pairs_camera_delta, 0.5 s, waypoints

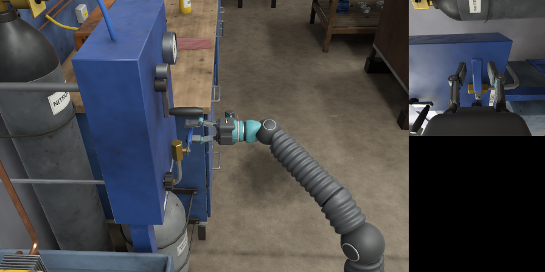R -43 -14 1104, -100 -1 6, 3 79 62, 45. Camera 1711, -3 -79 -61

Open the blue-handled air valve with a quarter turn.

position x=-1 y=+0 z=+0 rotation rx=+0.0 ry=+0.4 rz=+0.4 grip=-40
